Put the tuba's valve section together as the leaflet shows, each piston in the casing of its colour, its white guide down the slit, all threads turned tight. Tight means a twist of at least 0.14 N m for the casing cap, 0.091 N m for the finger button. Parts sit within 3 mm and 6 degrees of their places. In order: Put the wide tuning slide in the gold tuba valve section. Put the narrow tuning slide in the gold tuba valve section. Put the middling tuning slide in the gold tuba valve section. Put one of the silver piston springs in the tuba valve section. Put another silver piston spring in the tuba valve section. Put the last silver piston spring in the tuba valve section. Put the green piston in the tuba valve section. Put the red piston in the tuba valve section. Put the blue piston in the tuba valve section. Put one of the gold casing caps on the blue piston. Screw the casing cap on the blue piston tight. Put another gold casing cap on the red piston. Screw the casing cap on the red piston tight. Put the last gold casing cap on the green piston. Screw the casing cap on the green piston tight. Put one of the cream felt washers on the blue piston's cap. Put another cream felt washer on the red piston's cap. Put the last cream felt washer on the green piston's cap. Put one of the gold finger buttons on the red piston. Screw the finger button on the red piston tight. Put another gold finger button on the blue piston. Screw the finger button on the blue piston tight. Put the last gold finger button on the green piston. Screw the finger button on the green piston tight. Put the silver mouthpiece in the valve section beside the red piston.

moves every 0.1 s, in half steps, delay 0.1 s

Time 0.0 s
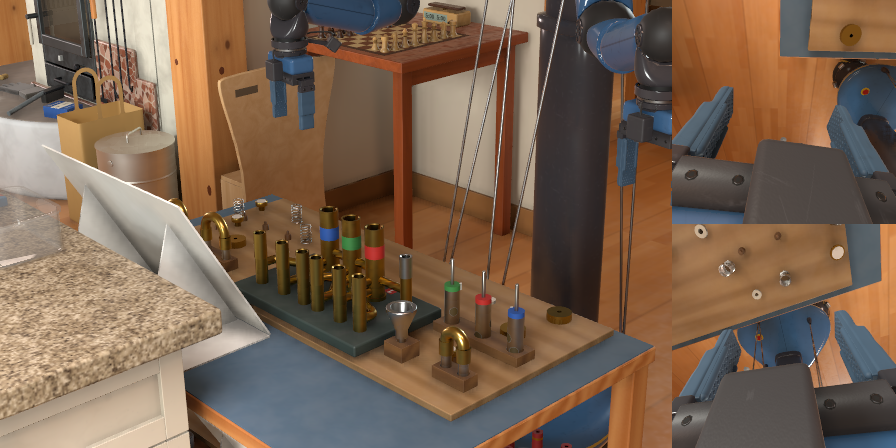C520 R474647770500600500449500586094e528601828 L607639634500600500450500586094e607595713

hold
B502503502
B508509507
B515518514
L499506493 B521526520
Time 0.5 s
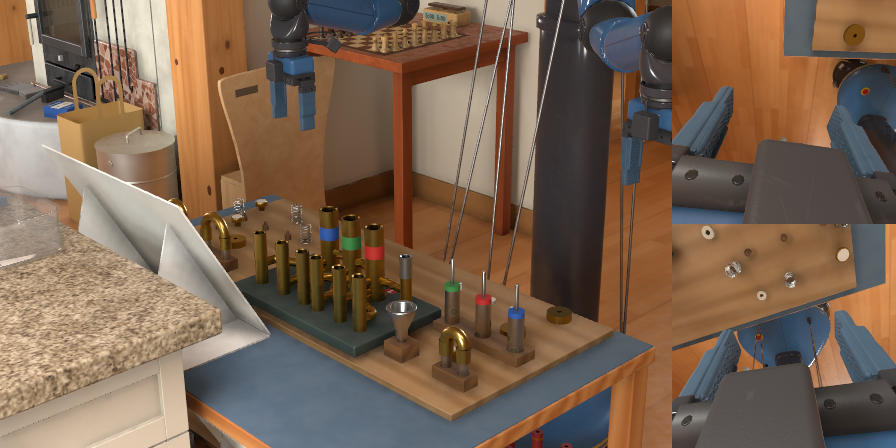C520 R474646766500600499448501585094e527601825 L610637632500600500448500586094e608595711

B526533524
B530537527
B531538529
B529536528
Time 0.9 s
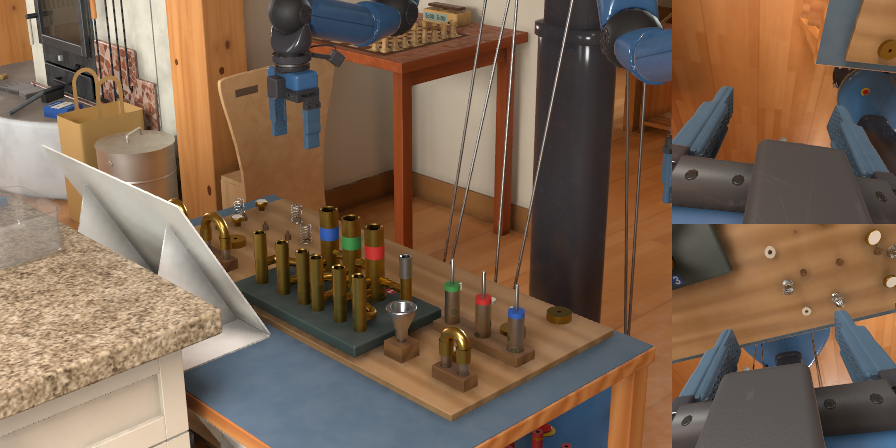C520 R476647736500600500442500581094e524601803 L621639613500600500442500581094e613595694

B525532525
B520526520
B515518514
B508509507
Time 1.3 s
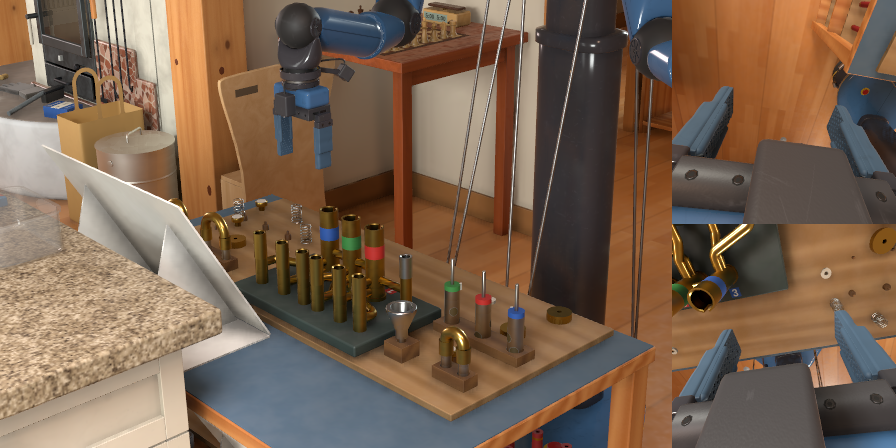C520 R480647711500600500436500577094e523601779 L634639598500600501436499577094e621595678

hold
hold
hold
hold
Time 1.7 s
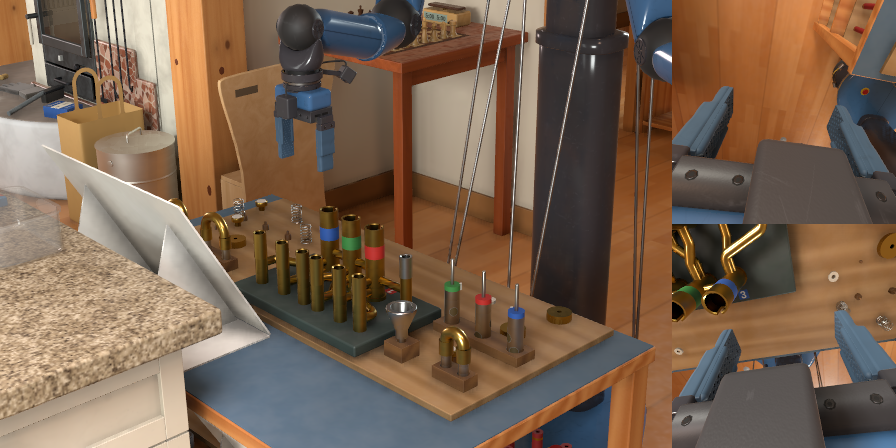C520 R480647709500600500436500576094e523601775 L635638598500600500436500576094e622595675

hold
hold
hold
hold
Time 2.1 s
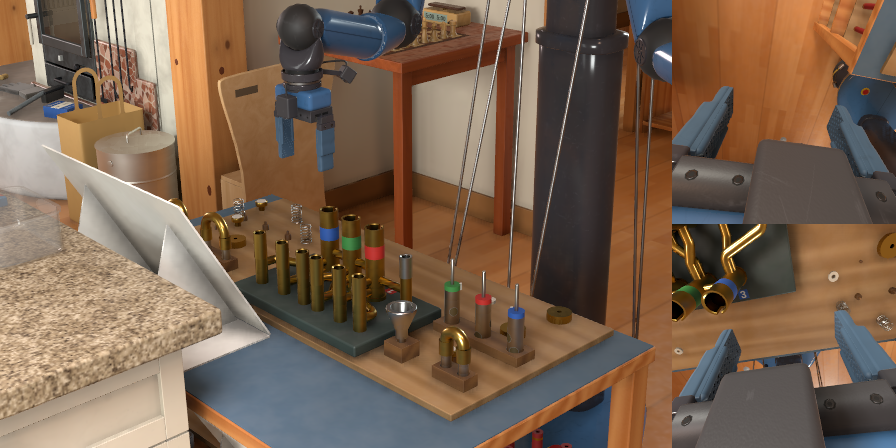C520 R480647709500600500436500576094e523601775 L635639597500600500436500577094e622595675

hold
R477504513497500502500 L473498506498500501480
R453512519494500506500 L443500509
R429528527492500510500 L414508511499500503500
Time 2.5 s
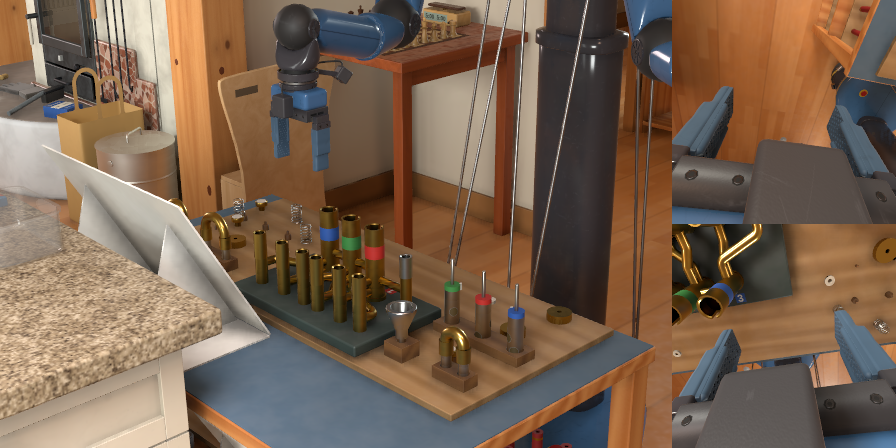C520 R477648711498600498436500576094e523602776 L631639598499600500436500577094e621595675

R409542533490500514500 L393516513496500505500
R403550538487500516500 L384520517496500505500
R404554539483500518500 L384520517496500505500
R407554537484500520500 L384522517494500506500
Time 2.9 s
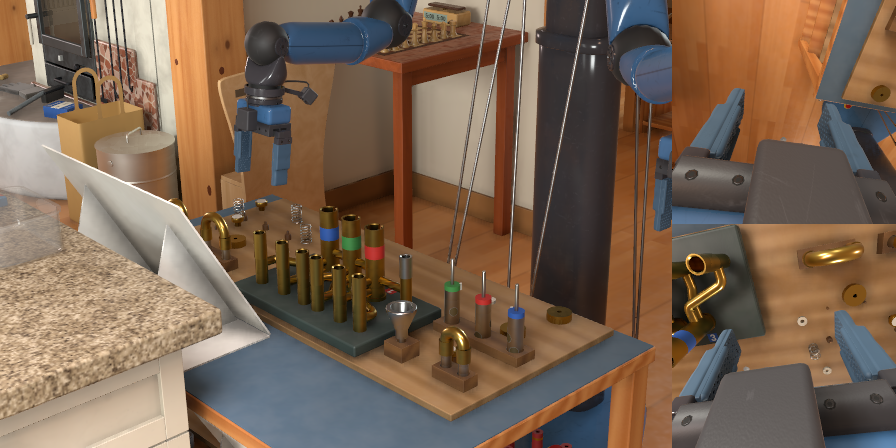C520 R457657718489599490435501576094e520602781 L607642601497600498435500576074e613598680

R417552533488500518500 L386524516494500506500
R437542525491500511500 L386524516496500508500
R459532515494500506500 L385524514494500509500
R478516507 L385526514494500506500
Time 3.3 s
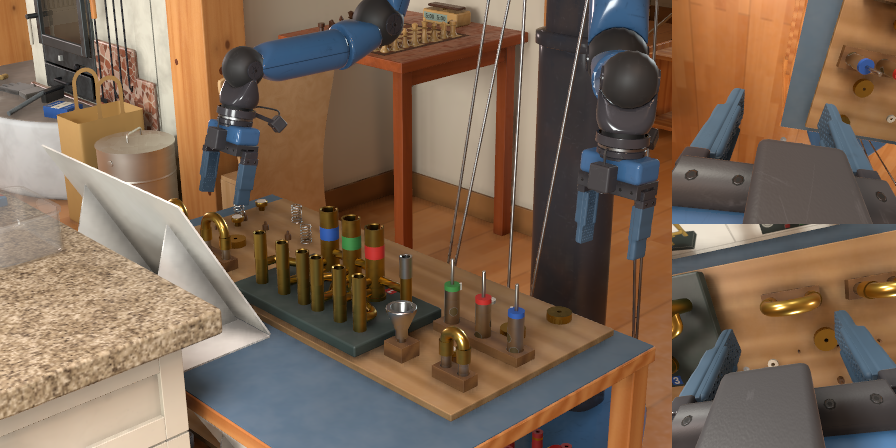C520 R441668724479596481435501576094e516602784 L582647604492599493435500576074e605600685

R494504502499500503500 L386526516494500506500
L386526516496500508500
L388526516496500508500
L390526515494500506500
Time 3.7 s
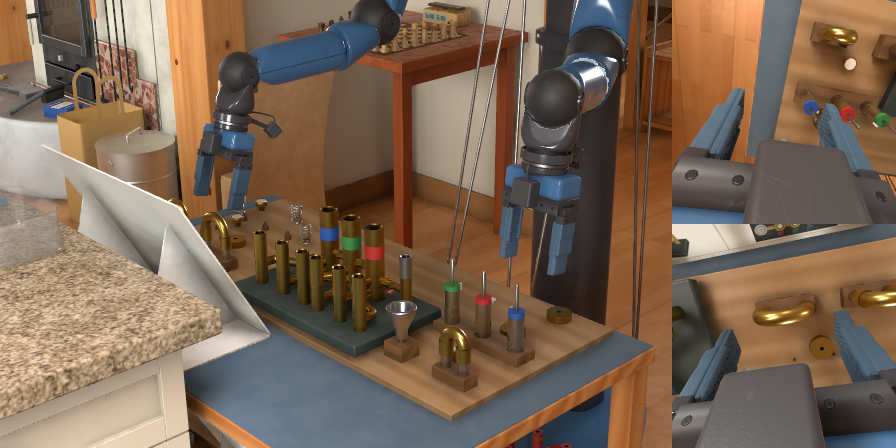C520 R439669725478596481435500576094e515602784 L556654608488599490435500576074e597600686

L395528514496500505500
L417524509498500504500
L447518506498500504500
L475508502
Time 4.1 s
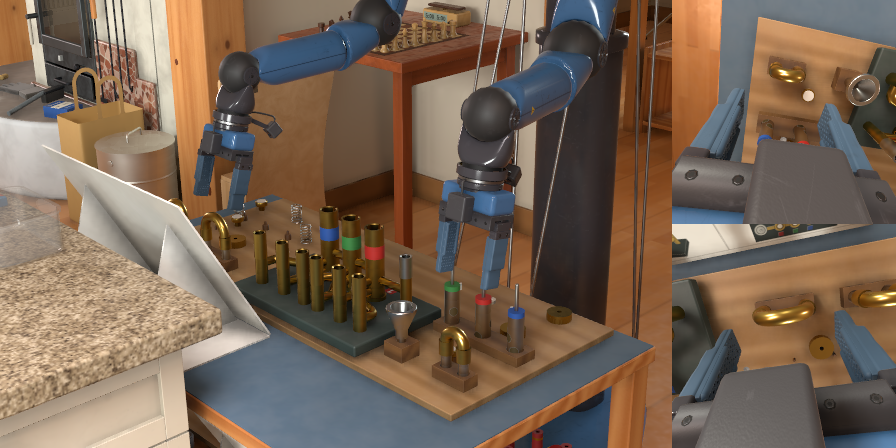C520 R439669725478596481435500576094e515602784 L535659610486598487435500576074e588597685

hold
L502498499
hold
hold
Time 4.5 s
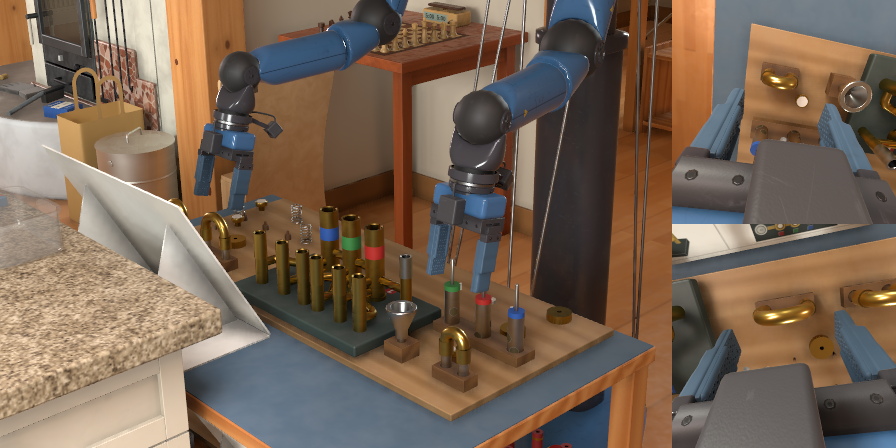C520 R439669725478596481435500576094e515602784 L534660611485598487435500576074e587596684

hold
R495518496
R492536491
R492544491
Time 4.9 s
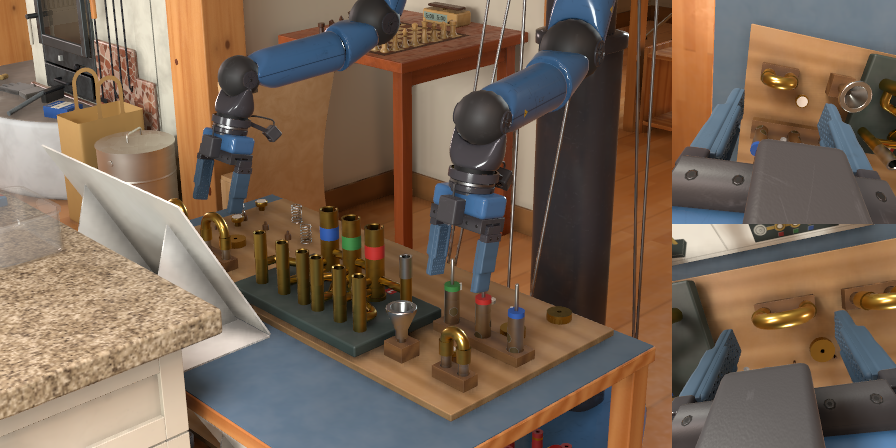C520 R439672724478596481435500576094e514601784 L534660610485598487435500576074e587596684

R493546493498502501500
R498548497
R499546498
R501538502
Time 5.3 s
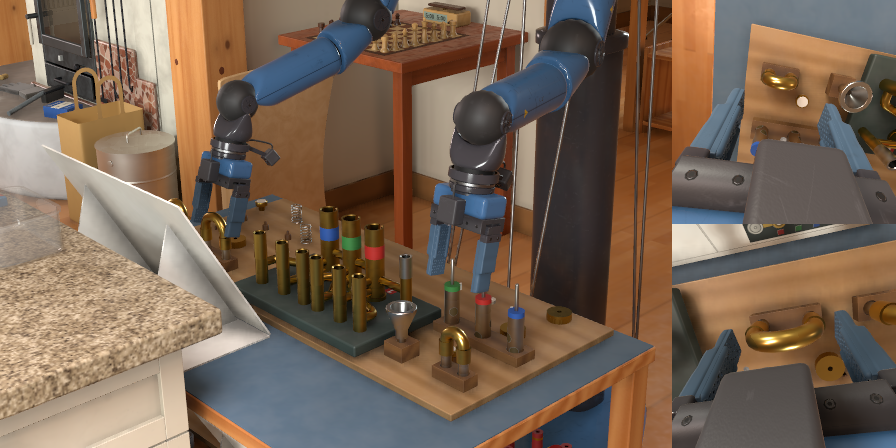C520 R437683723478595481436501577094e510599780 L534660610485598487435500576074e587596684

R500524500
hold
R500500500
hold
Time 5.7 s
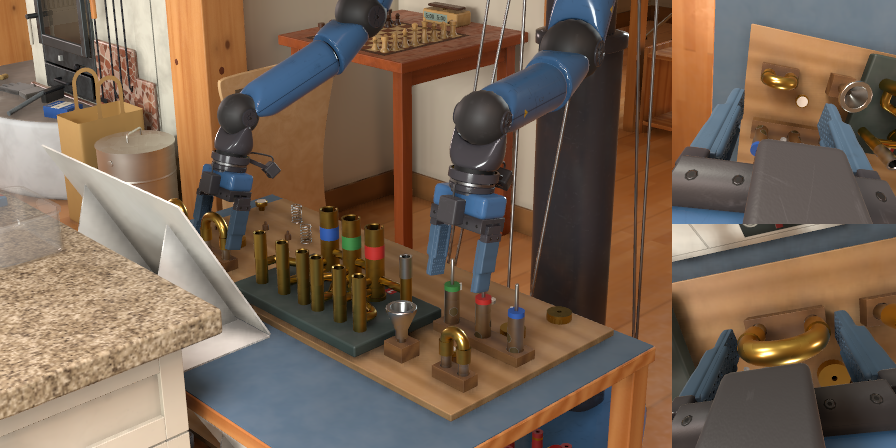C520 R437687722477595480436501577094e508597778 L534660610485598487435500576074e587596685

R501500502500500500460
R500500500500500500460
R500500500500500500460
hold
R500498500500500500460
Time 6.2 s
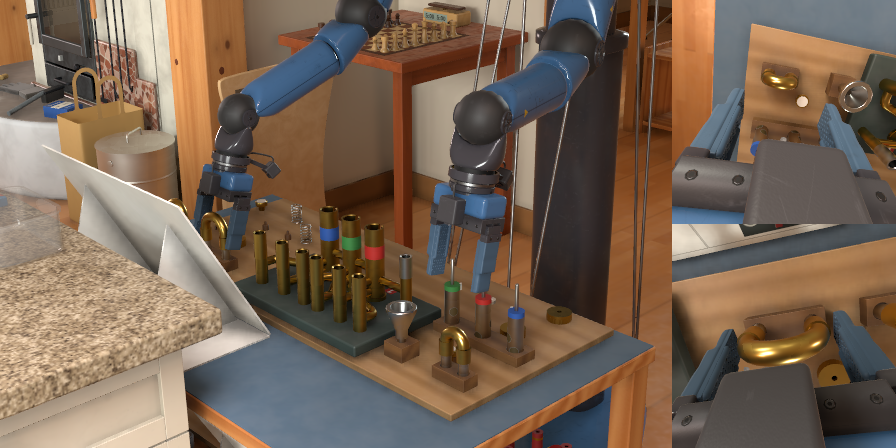C520 R437688723477595480436501577084e508597778 L534660610485598487435500576074e587596684

R500498500500500500460
R500498500500500500490
R500498500500500500490
R500500500500500500490
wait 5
R502474499
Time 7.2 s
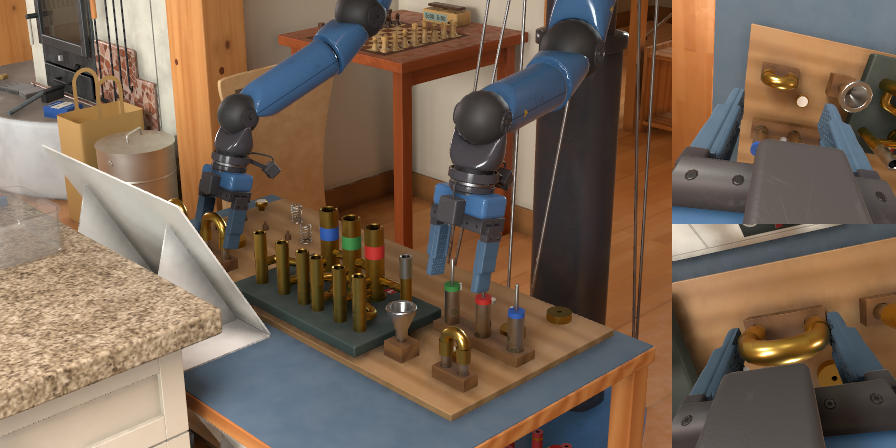C520 R437688723477595481436500577080e508597778 L534660610485598487435500576074e587596684

R504444495
R513418480
R527404461
R542406441
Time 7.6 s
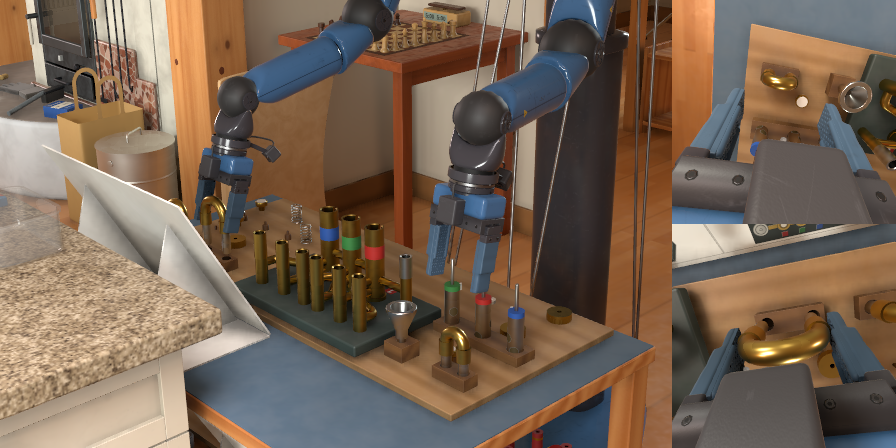C520 R439677720477595480436501577080e512600781 L533660610485598487435500576074e587596684

R550416424
R557430412
R561444404
R565460399
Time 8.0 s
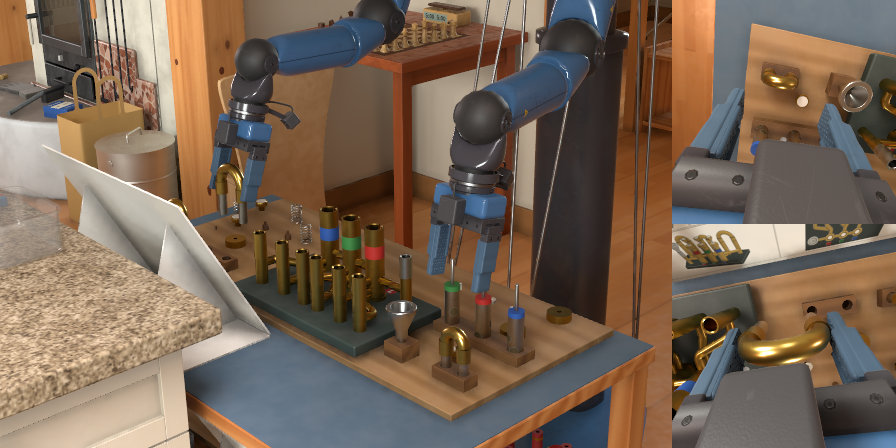C520 R449658705477595481436500577080e516600776 L534660610485598487435500576074e587596684

R565478402
R550500426
R532514455
R517512479
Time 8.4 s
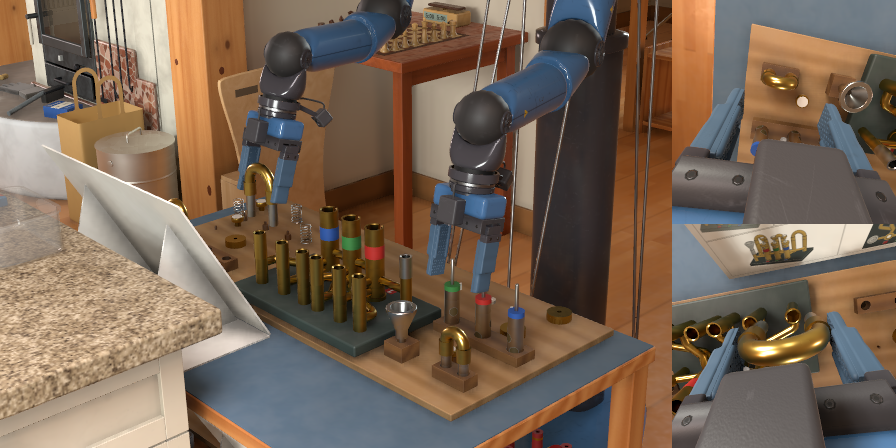C520 R462654685477595481436500577080e518595764 L534660610485598487435500576074e587596684

hold
hold
hold
R500508500
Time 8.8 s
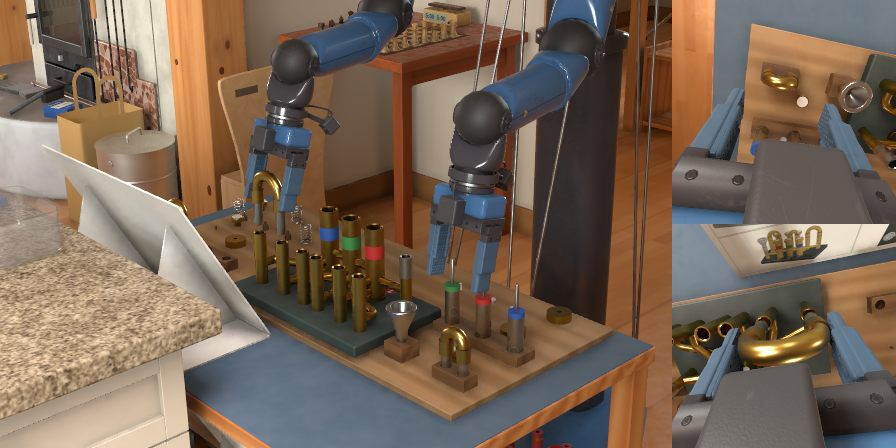C520 R465655682478595480436501577080e518594763 L533660610485598487435500576074e587596684

R500516500
R500518500
R500518500
R500522500
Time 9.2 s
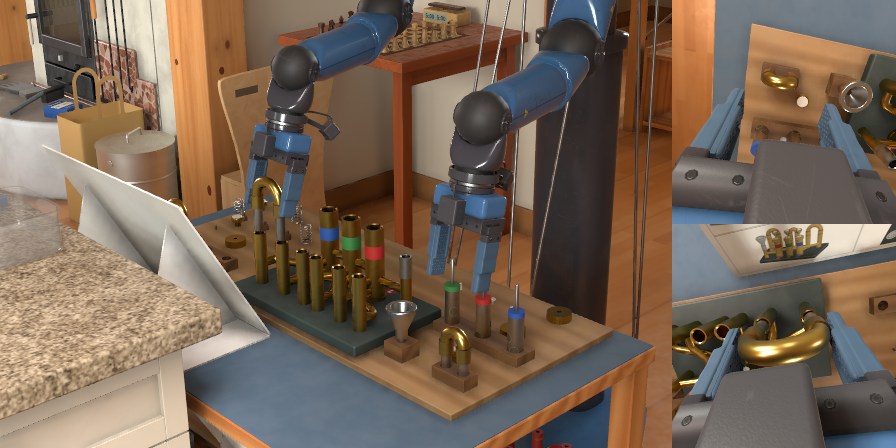C520 R465658682478595481436501577080e518594762 L534660610485598487435500576074e587596684

R501526502
R501532502
R500534500
R500530500
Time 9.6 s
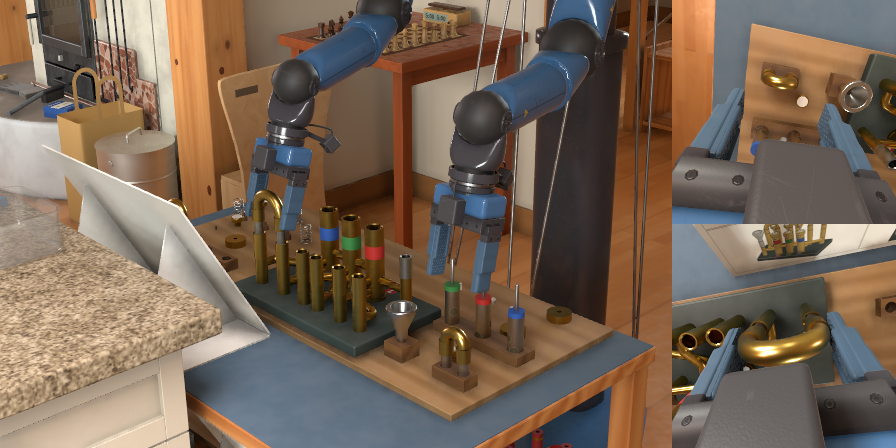C520 R465664682478595480436501577080e518593761 L534660610485598487435500576074e587596684

R500520500
R501510502
hold
hold
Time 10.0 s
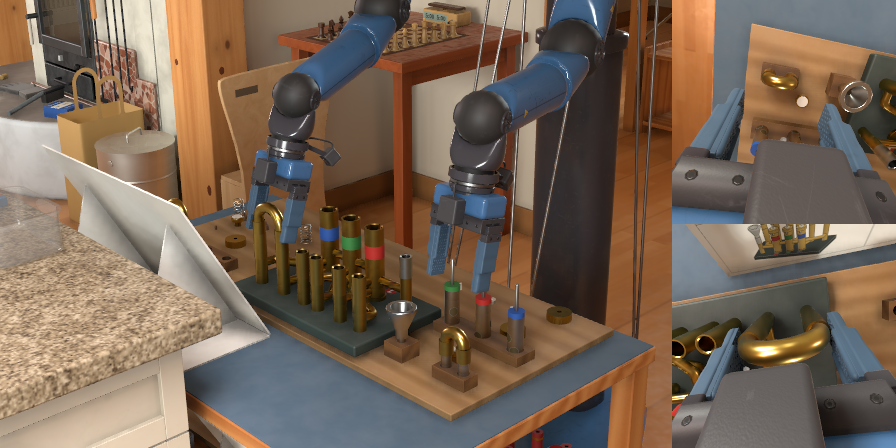C520 R465669682477595480436501577080e517592760 L534660611485598487435500576074e587596684

hold
R500500500500500500500
L500500500
hold
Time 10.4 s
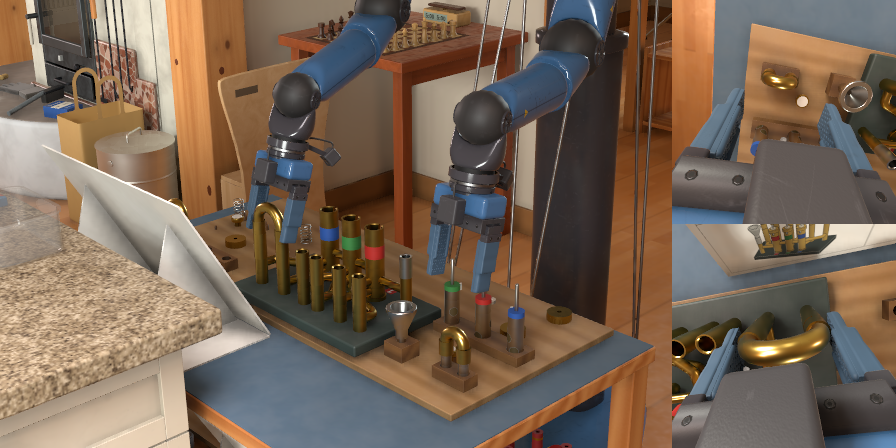C520 R465669682477595480436501577080e517592760 L534660610485598487435500576074e587596684

hold
R500500500500500500510
R500500500500500500509
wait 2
R500492500
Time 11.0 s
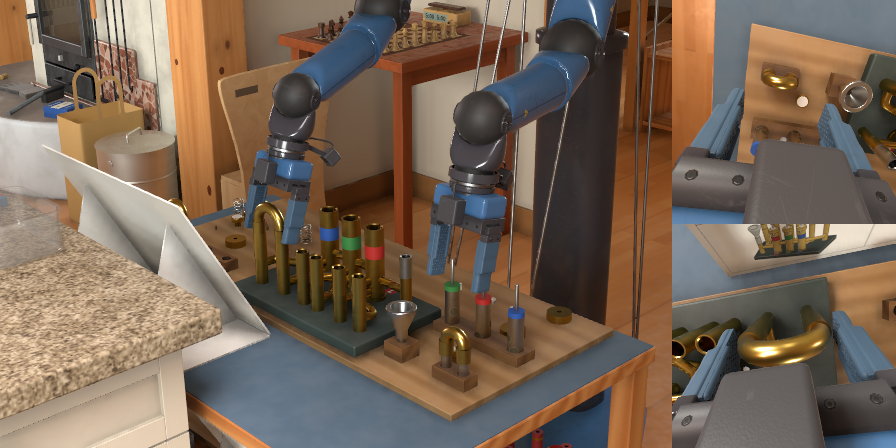C520 R465669682477595480436501577090e517592760 L534660610485598487435500576074e587596684

R501472502
R499452503
R498434504498500501500
R489426519497500502500
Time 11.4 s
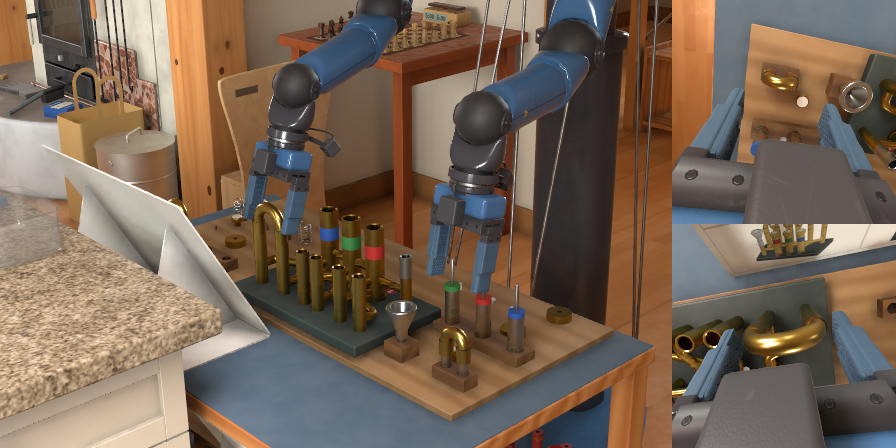C520 R464663682477595480436501577089e518593762 L534660610485598487435500576074e587596684

R471430550496500505500
R455444577496500508496
R445466594494500509500
R440486602494500509500
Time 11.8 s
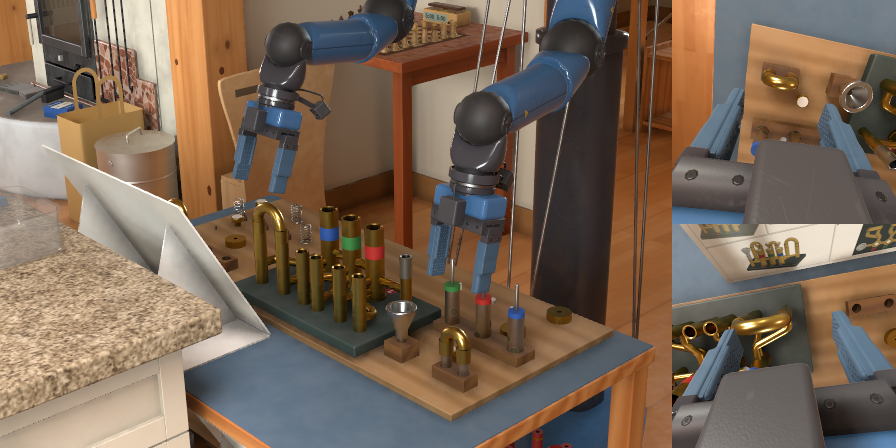C520 R459648692474594477436501577089e520599771 L534660610485598487435500576074e587596684

R437500604492500510500
R437508601491500511500
R440514602492502510500
R440518602493502512500
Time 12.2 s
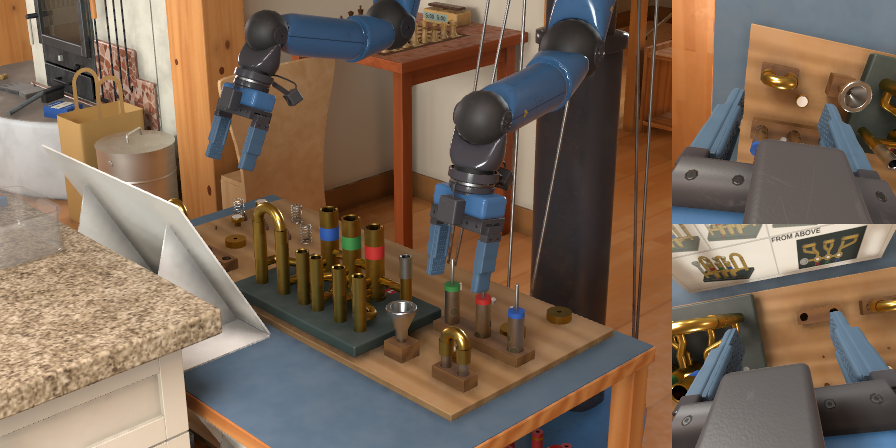C520 R445647714467590471435501576085e522604786 L534660611485598487435500576074e587596684

R442522601493500512500
R442526598492500510500
R443530595494500509500
R451530585496500508500
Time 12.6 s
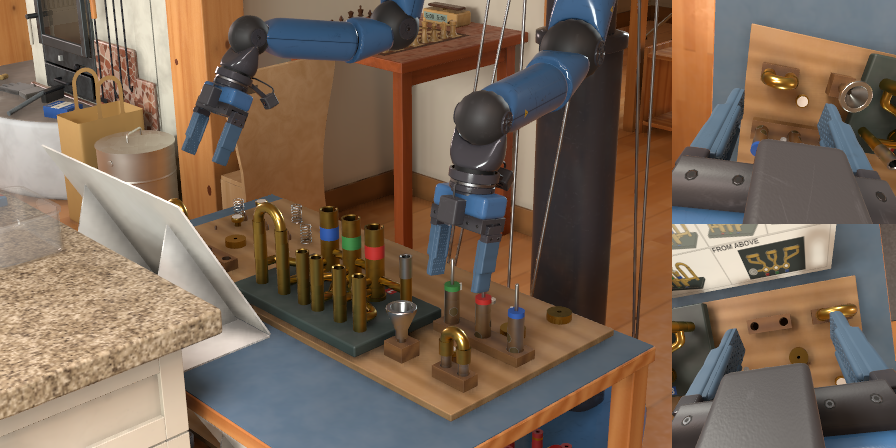C520 R432652736460585466435501576085e525607796 L534660610485598487435500576074e587596684

R464526562496502505500
R478520539
R489508517
R498500504501500502500
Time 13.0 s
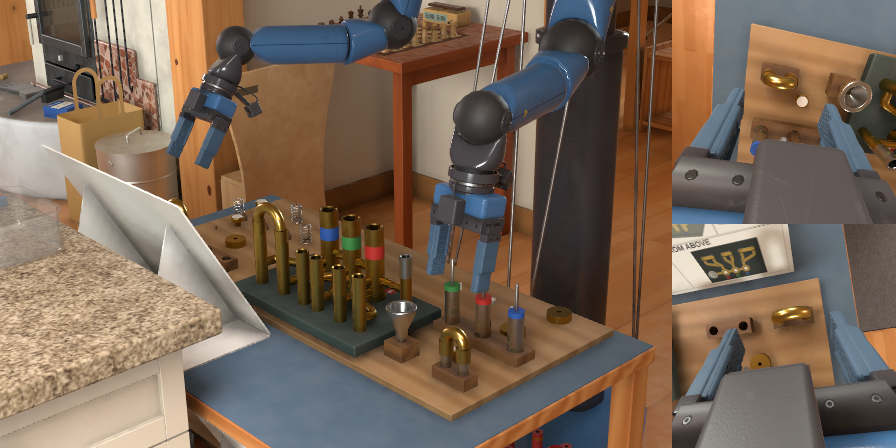C520 R423658751457583463436501577085e524607799 L534660611485598487435500576074e587596684

hold
hold
R502502499 L500502500
R502514499e500514500 L500514500e500514500
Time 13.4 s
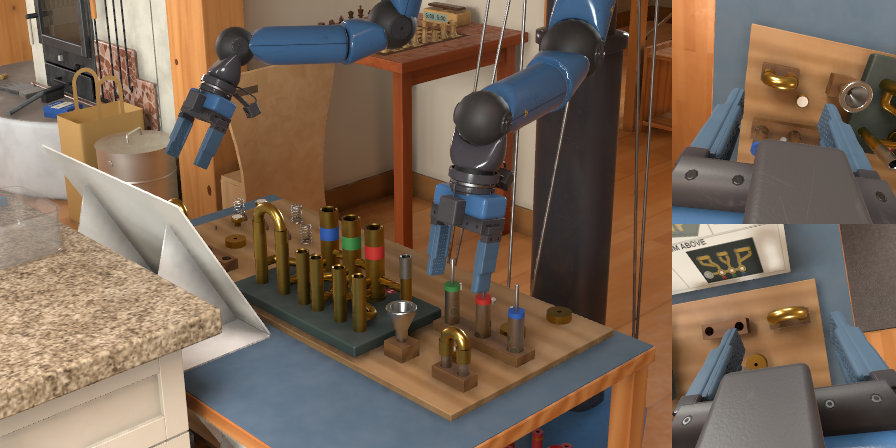C520 R423658751457582464436500577085e524607799 L534660610485598487435500576074e587596684

R500532500e500532500 L500530500e500532500
R500542500e500542500 L501542502e500542500
R500544500e500542500 L500544500e500542500
R500538500e500540500 L500540500e500540500
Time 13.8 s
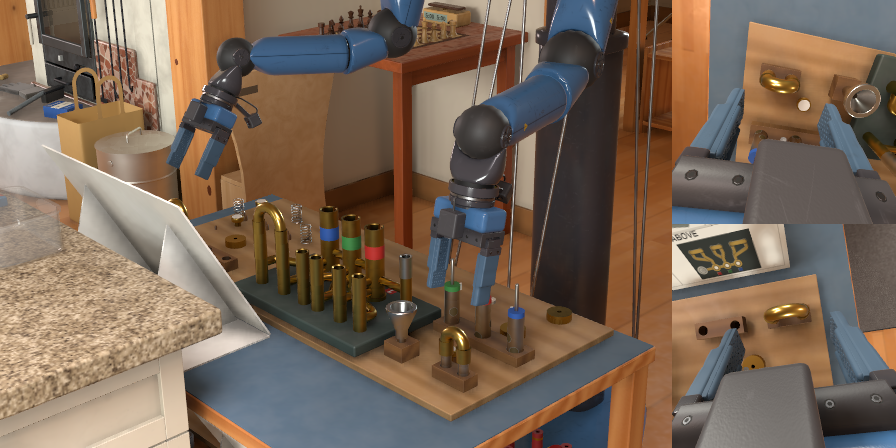C520 R423664751457583464436500577085e524613799 L534666611485598487435500576074e587602684

R500526500e500534500 L500526500e500532500
hold
hold
hold
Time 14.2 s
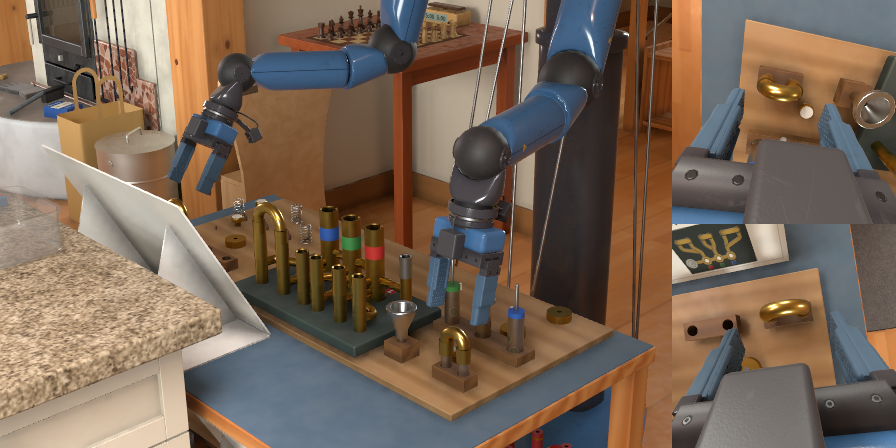C520 R423670751457583464436500577085e524619799 L534673610485598487435500576074e587609684

hold
hold
L498522494
L495542489
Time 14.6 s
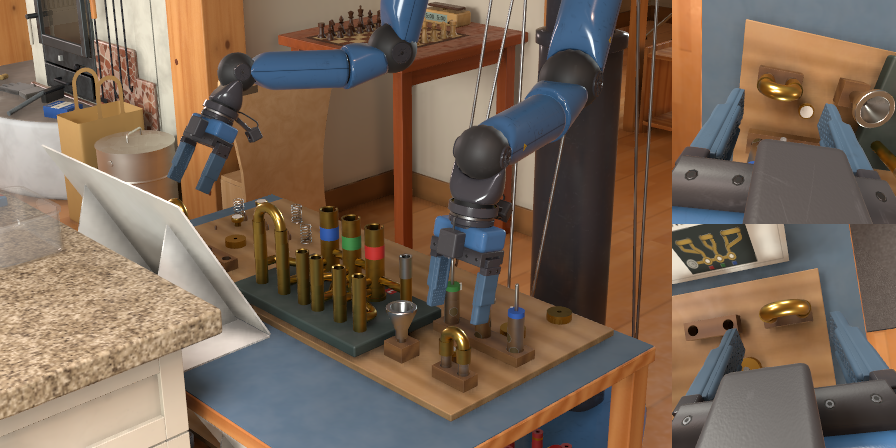C520 R423670751457582464436500577085e524619799 L534672610485598487435500576074e587608684

L495552489
L498554494
L502544499
L501530502
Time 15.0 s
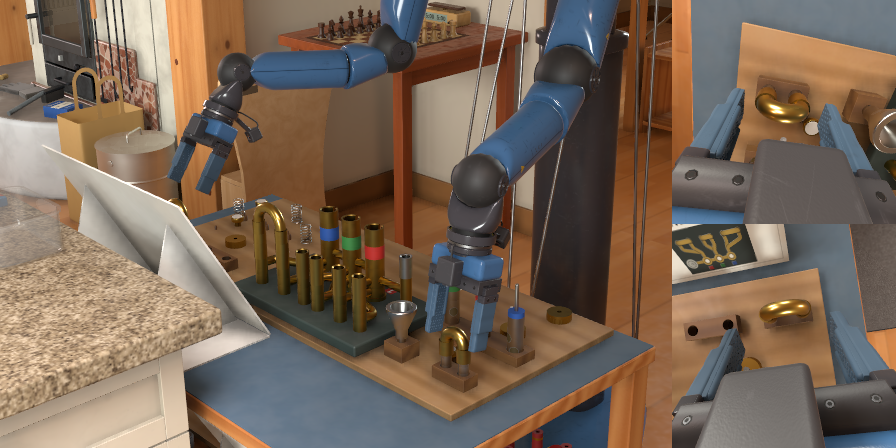C520 R423670751457583464436500577085e524619799 L533684608485598487435500576074e584605680

L500514500
hold
hold
L500500500500500500460
L500500500500500500460
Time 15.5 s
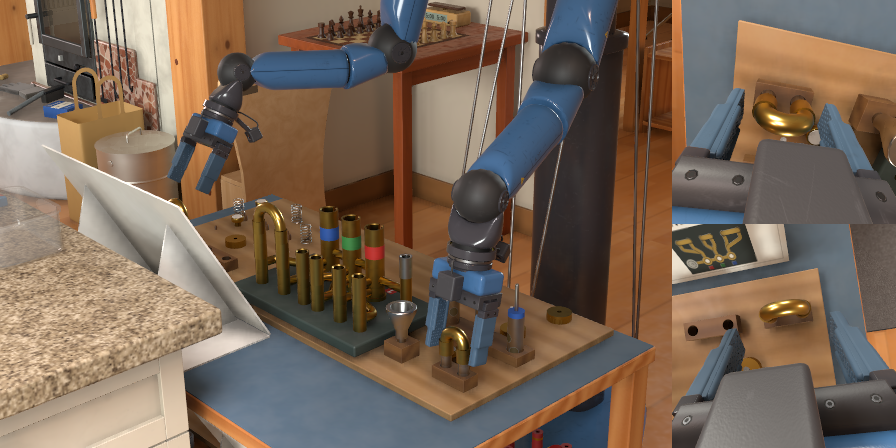C520 R423670751457583464436500577085e524619799 L533688608485598487435500576074e584604679

L500500500500500500460
L501500502500500500460
L501500502500500500490
L501500502500500500490
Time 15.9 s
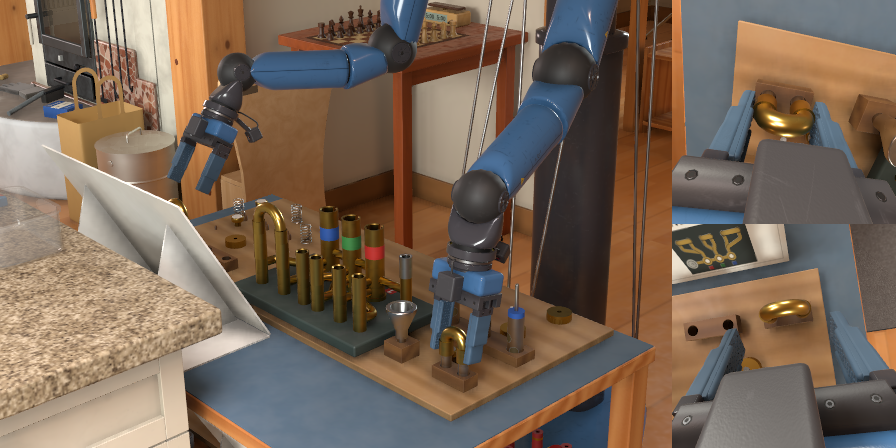C520 R423670751457583464436500577085e524619799 L533688608485598487435500576055e584604679

L500500500502500499490
hold
hold
hold
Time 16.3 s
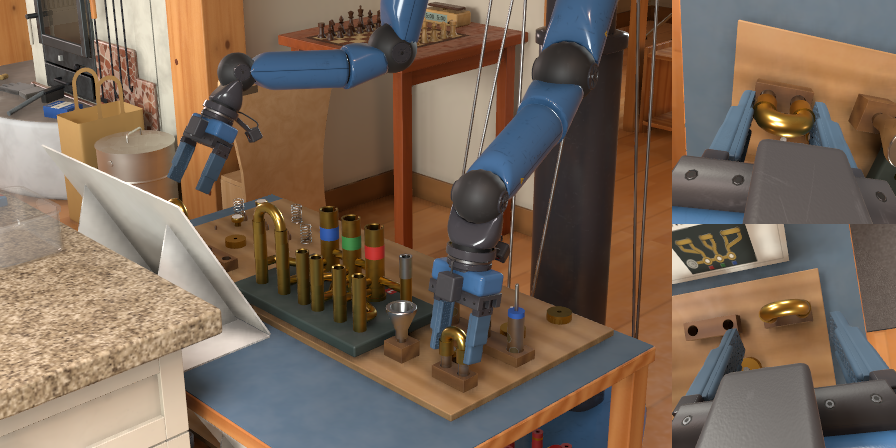C520 R423670751457583464436500577085e524619799 L533688608485598487435500576055e583604679

hold
hold
L500474500
L498446504
L488420515
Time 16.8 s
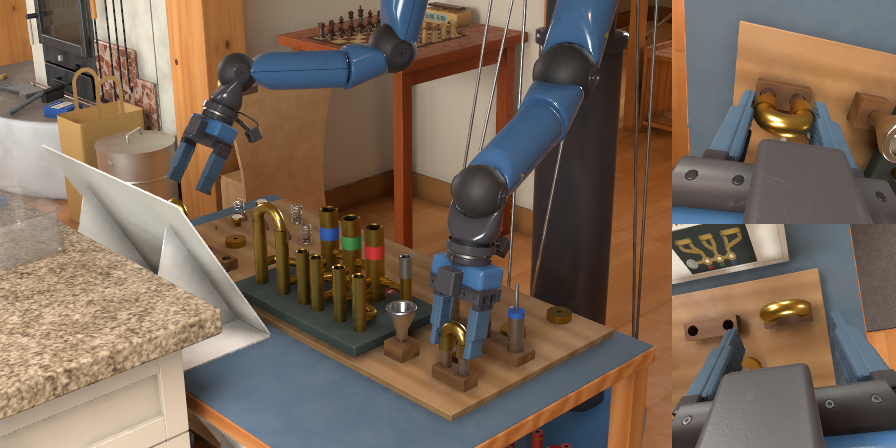C520 R423670751457583464436500577085e524619799 L533684608485598487435500576055e584604680

L474406529
L453410548
L436424566
L425438578
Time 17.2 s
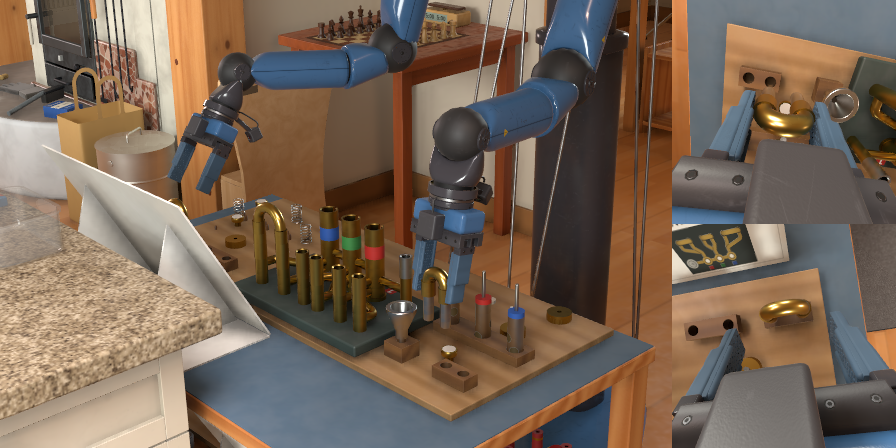C520 R423670751457582464436500577085e524619799 L525665617485598487435500576055e584608686

L419452584500502500500
L416464587
L416472587
L415480589
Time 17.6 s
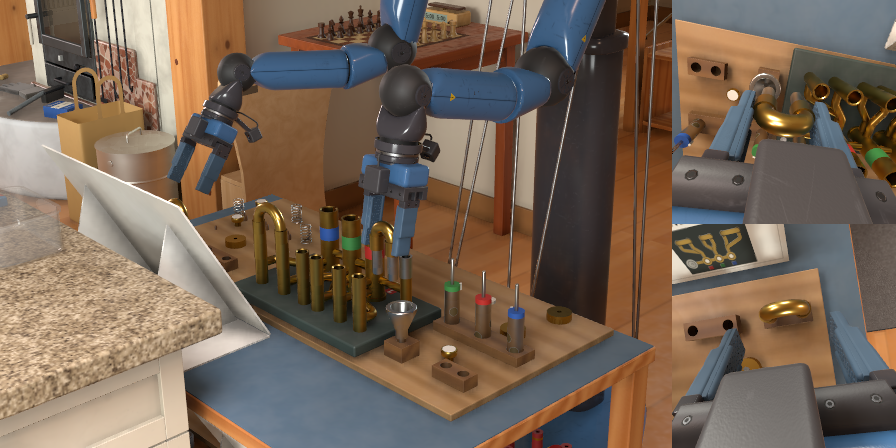C520 R423670751457583464436500577085e524619799 L507655635485598487436501577055e578608693

L415486589
L415496589
L421504583
L438510565
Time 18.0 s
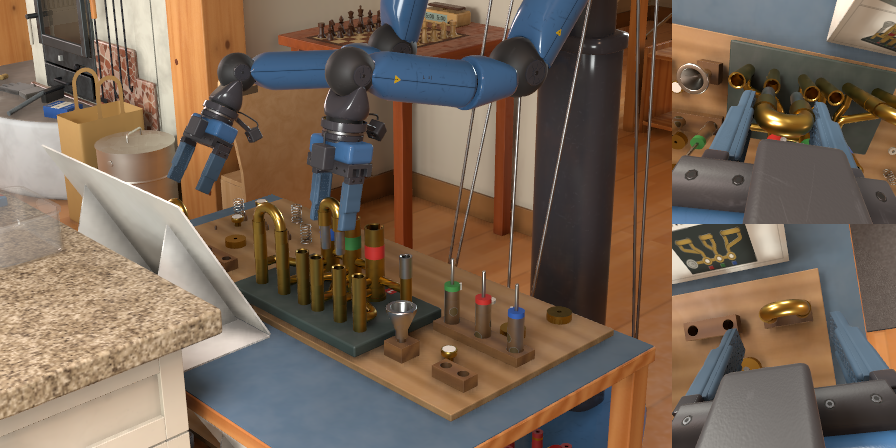C520 R423670751457583464436500577085e524619799 L488654655486598487436501577055e568606699

L459514544
L481510522
hold
hold
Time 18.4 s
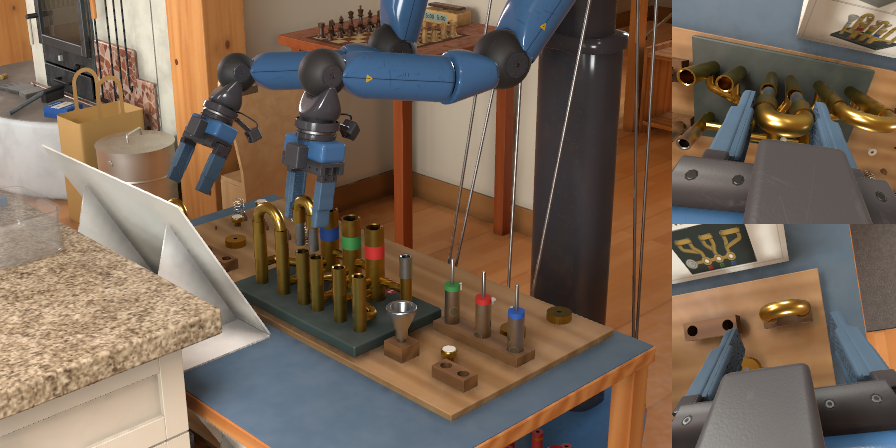C520 R423670751457583464436500577085e524619799 L480656663485598487436501577055e562603702

hold
hold
hold
L501506502
